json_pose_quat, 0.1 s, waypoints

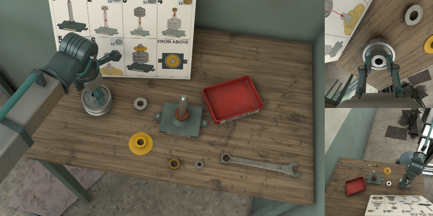R 272 648 68, 0 0 -100, 77 -64 0, 36. Base. Camera 548 203 1008, -7 42 -91, 99 17 0
{"arm": {"position": [0.272, 0.648, 0.068], "rotation": [0.001, -0.907, -0.422, 0.000], "gripper": 0.036}, "base": [0.000, 0.000, 0.000]}

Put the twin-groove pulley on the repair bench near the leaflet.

{"arm": {"position": [0.273, 0.647, 0.064], "rotation": [-0.002, -0.904, -0.427, 0.000], "gripper": 0.028}, "base": [-0.001, 0.000, 0.000]}
